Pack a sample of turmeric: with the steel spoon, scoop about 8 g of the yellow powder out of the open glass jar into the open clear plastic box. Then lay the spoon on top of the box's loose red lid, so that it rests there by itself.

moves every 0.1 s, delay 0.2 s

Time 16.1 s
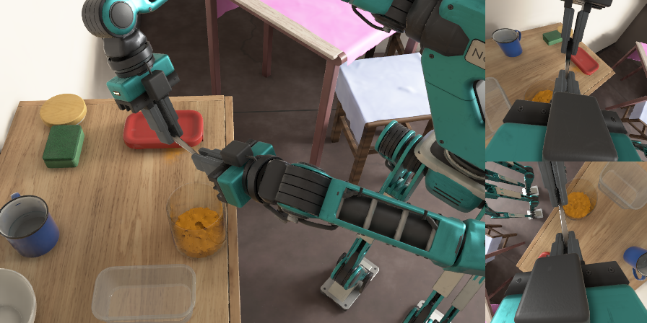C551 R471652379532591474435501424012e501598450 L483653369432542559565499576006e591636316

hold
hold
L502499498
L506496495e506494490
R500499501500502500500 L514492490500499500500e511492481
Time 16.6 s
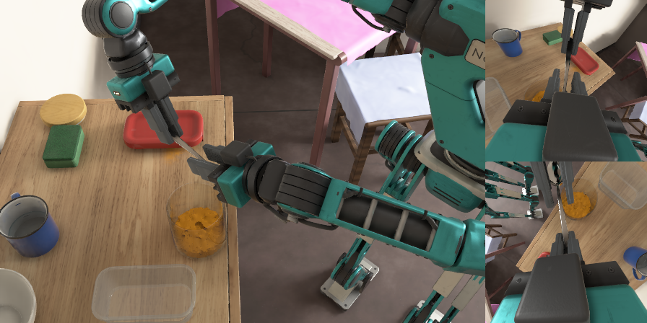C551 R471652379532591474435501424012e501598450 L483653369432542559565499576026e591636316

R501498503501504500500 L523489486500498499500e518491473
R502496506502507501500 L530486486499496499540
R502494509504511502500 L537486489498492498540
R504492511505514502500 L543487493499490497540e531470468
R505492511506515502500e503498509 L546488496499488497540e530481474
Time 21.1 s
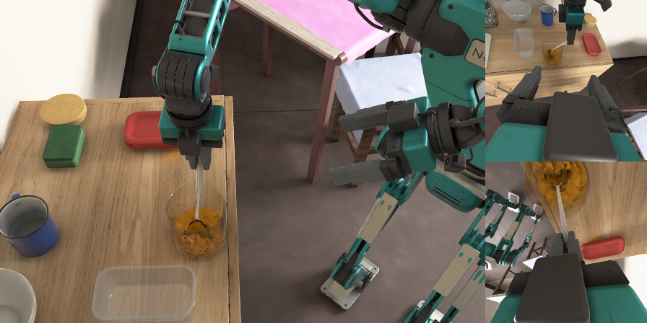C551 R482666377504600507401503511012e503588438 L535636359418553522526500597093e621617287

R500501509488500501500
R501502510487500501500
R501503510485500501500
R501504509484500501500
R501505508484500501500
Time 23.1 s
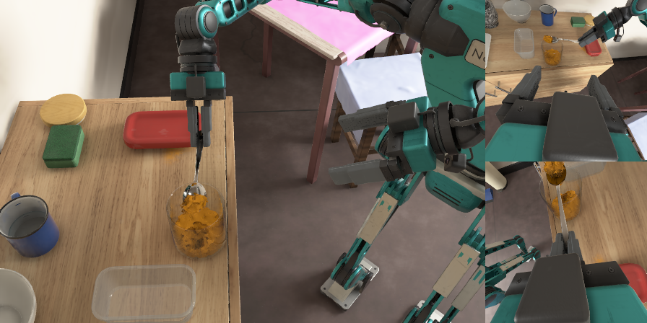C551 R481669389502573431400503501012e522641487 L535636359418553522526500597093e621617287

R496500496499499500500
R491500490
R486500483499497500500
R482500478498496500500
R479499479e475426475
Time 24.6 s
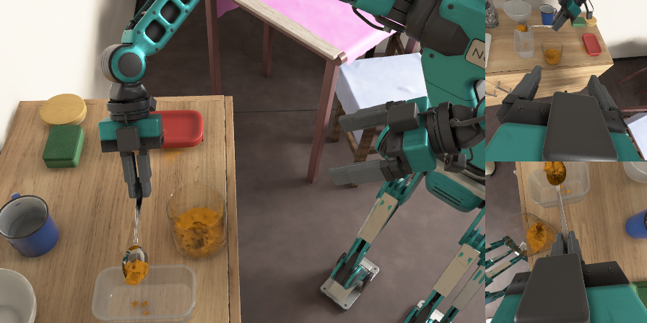C551 R456669361506582444400502493012e500599446 L535636359418553522526500597093e621617287

R494499495511496512500e503488481
R496500496512495513500e503491484
R497500495512496513500e504491482
R498499494512496513500e506488480
R498499494510494513500e505490483
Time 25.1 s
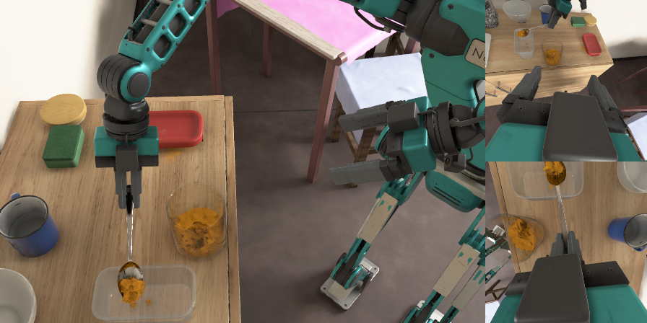C551 R453669357489593464403483484012e501592432 L535636359418553522526500597093e621617287

R498500495508493513500e503494489
R497500497505492513500e502496497
R497499497503490514500e501497503
R497499497501490514500e500500507
R497498497501490514500e498503509
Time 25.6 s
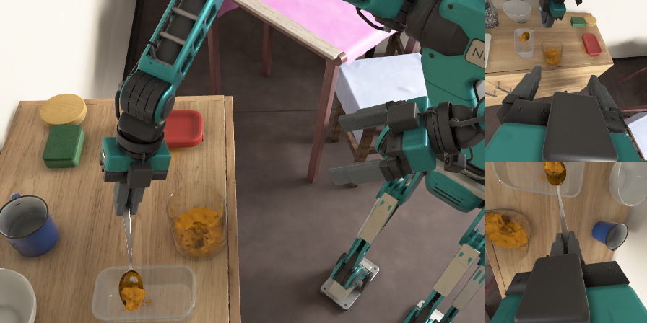C551 R451669354469592476413462468012e503588425 L535636359418553522526500597093e621617287

R497497497501489515500e499501508
R497497497501489515500e498502508
R498498498502489514500e498503508
R498498497502489514500
R498497497501489515500
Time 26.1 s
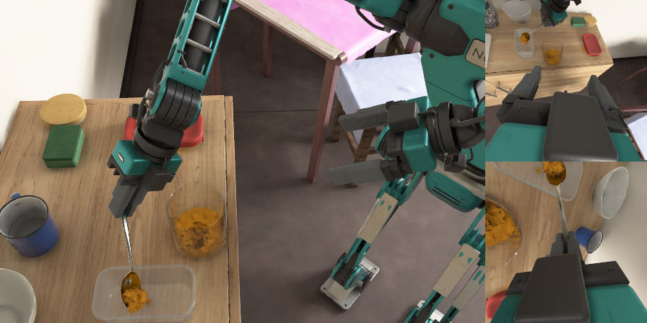C551 R450667353450581470435442451012e502589429 L535636359418553522526500597093e621617287

R498497497501489515500
R498497497501489515500
R499497497502489515500
R500497497502490515500
R500498496501490514500
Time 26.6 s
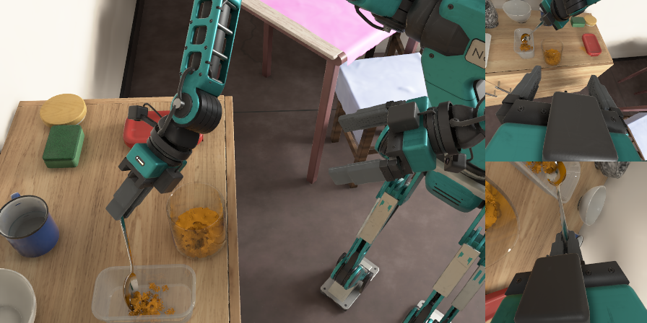C551 R449666351437566460465429438012e502589432 L535636359418553522526500597093e621617287

R500498496501489513500
R501497497501491512500
R501497498501493509500
R500499499500496506500
R500500500500498503500
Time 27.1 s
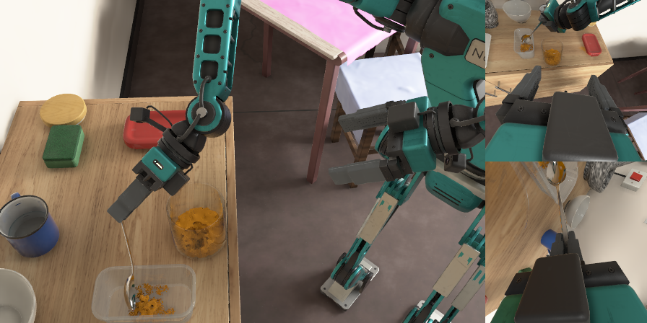C551 R450665349431551449495426433012e500594436 L535636359418553522526500597093e621617287

R500500500
hold
hold
R501497501499502498500
R502493501499504495500
R504488502498506492500
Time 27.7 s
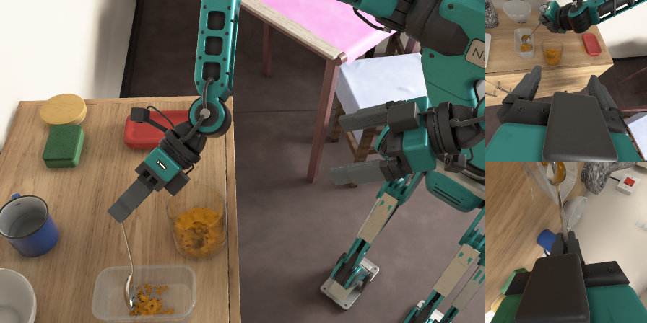C551 R449665349430548447500426432012e500596437 L535636359418553522526500597093e621617287

R506483503497508489500
R506481503496510488500
R506479504496511487500
R507480505496511486500
R508481505495510487500e506491508
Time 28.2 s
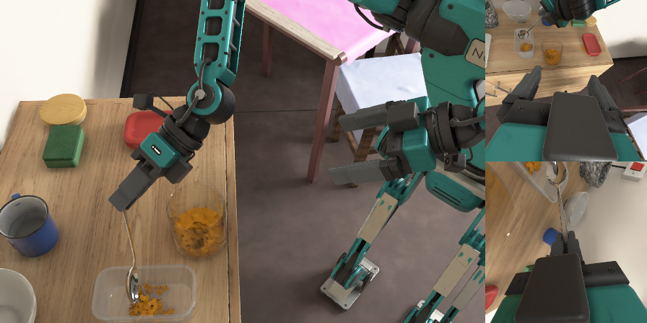C551 R452657350432557454479425438012e503588437 L535636359418553522526500597093e621617287

R508487511494511488500e502499516
R508493518493512489500e502502521
R508500525492512491500
R508506531491512493500
R507508533490513493500
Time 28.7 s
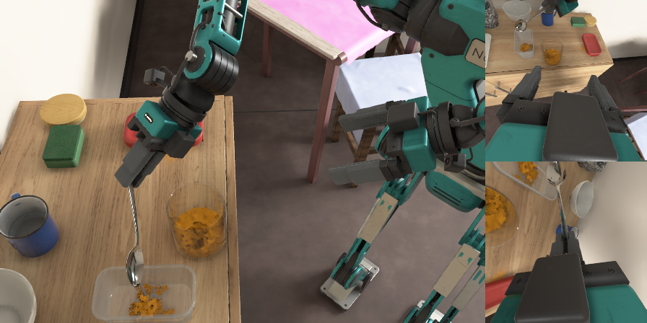C551 R456649356438568461450427453012e506583443 L535636359418553522526500597093e621617287

R508508533489513493500
R509509533490513494500 L500500500
R508509533490513494500
R508508532490513493500
R509508531490513493500
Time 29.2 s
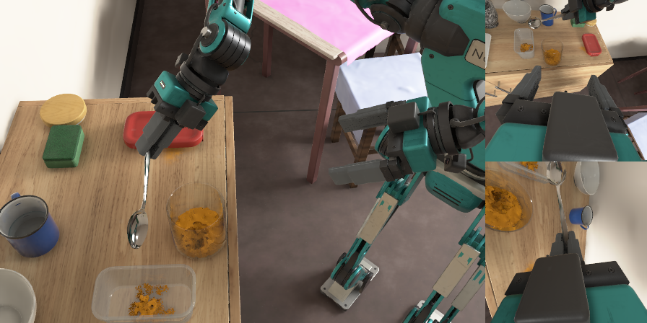C551 R461653374438569462432429482012e508594464 L535636359418553522526500597093e621617287

R509508528490512494500
R508507526491511495500e516588520
R508508527491511494500e523579511
R508508530491513494500
R508507530491513494500
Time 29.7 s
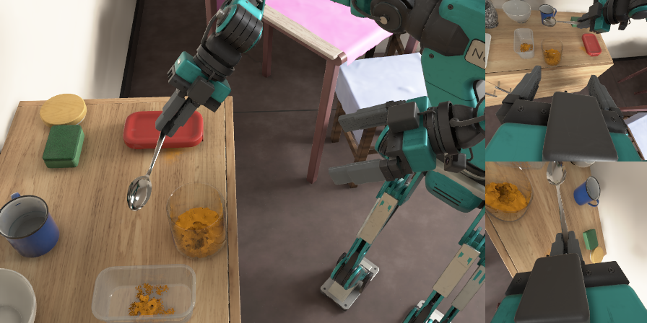C551 R466657390438569463423437512012e514630482 L535636359418553522526500597093e621617287

R508508530491513493500
R508509529490513493500
R508509526490513494500
R508510524490514494500
R508511522490514494500
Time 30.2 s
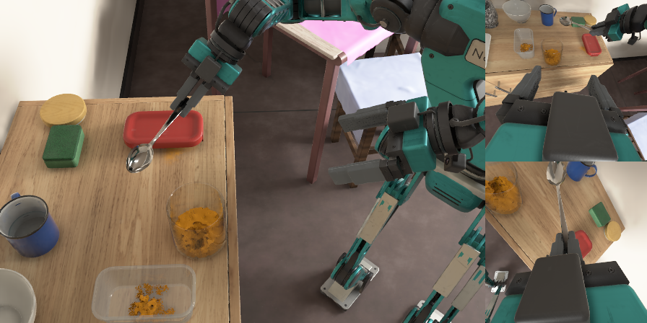C551 R471662406438570465422453542012e531658485 L535636359418553522526500597093e621617287

R508512521490513493500
R508512520490512493500
R507511519490512494500
R507510519490513494500e525510501
R507509519490513494500e524507502
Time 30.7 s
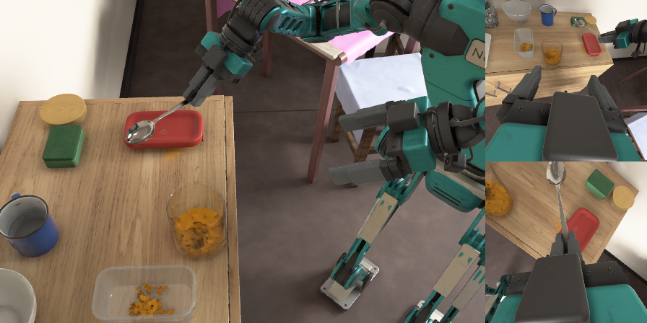C551 R475668418439571466432473568012e547670485 L535636359418553522526500597093e621617287

R507510519490513493500
R506511517491512494500
R505513515492511495500
R503519511493508496500
R502525507496505498500
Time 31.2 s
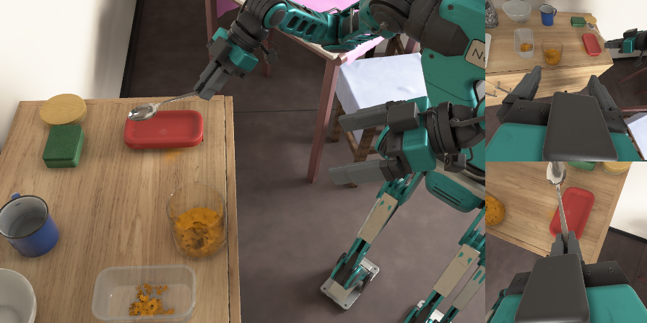C551 R479674429439572468449495586012e560676483 L535636359418553522526500597093e621617287

R501528503498502499500
R501527501
R500522501
R500516500
R500510500
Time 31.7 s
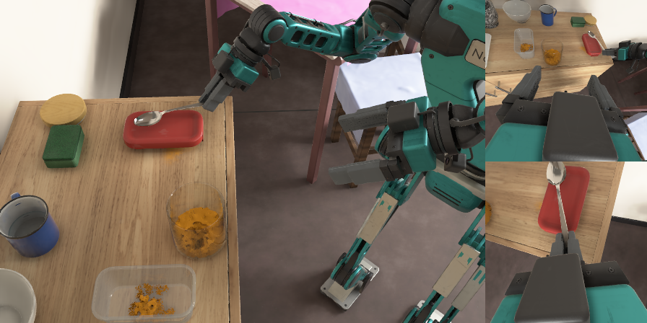C551 R480687432440573467456504590012e572681479 L535636359418553522526500597093e621617287

R500506500500500500528
R500503500
hold
hold
hold
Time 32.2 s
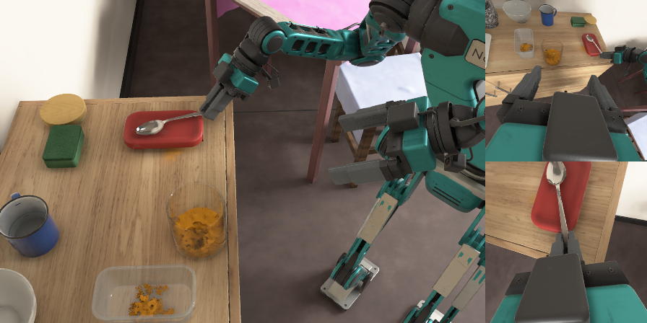C551 R480692432440573467456504590012e575681478 L535636359418553522526500597093e621617287

hold
hold
hold
R502497501
R504492502501501500540
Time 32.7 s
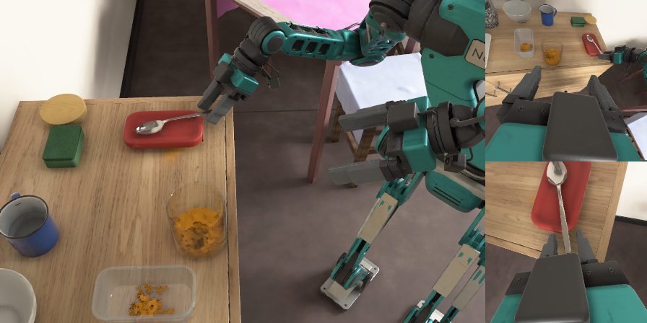C551 R480692432440573467456504590040e575681478 L535636359418553522526500597093e621617287

R507486503501501500540
R507479506500500500540
R506472509500500500540
R503467510500500500540
R499465510500500500536
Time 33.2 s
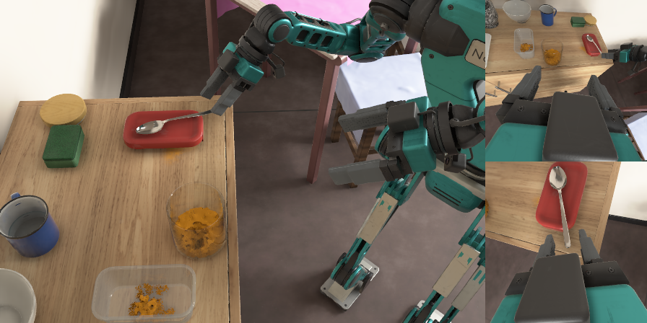C551 R483685435439573468457503590054e575680480 L535636359418553522526500597093e621617287

R497467510
R497475508
R498484505
R499492503
hold
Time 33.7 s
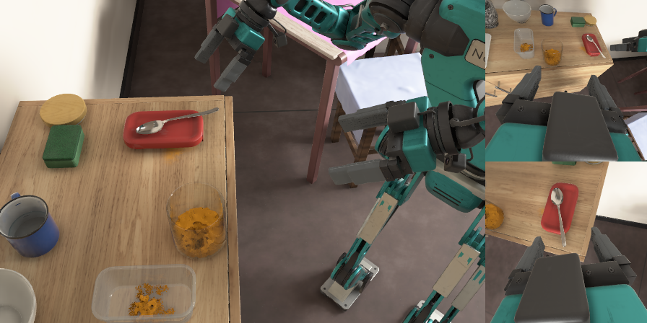C551 R483668439439573468457503590094e566675486 L535636359418553522526500597093e621617287

hold
hold
hold
hold
hold
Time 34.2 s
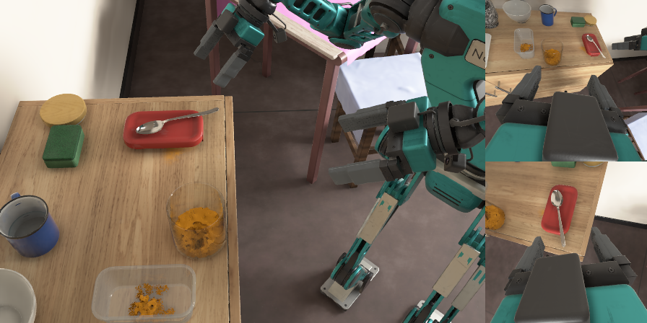C551 R483667440439573469457503590094e565674486 L535636359418553522526500597093e621617287

hold
hold
hold
hold
hold
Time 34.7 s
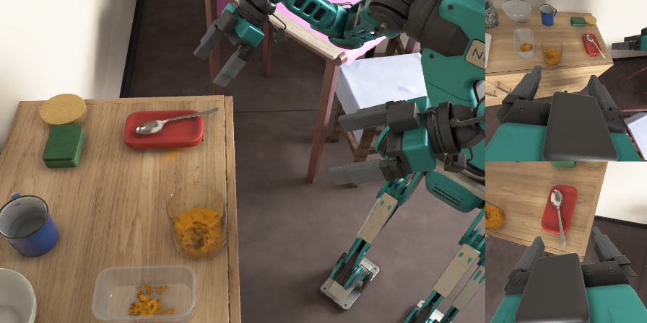C551 R483667440439573469457503590094e565674486 L535636359418553522526500597093e621617287

done
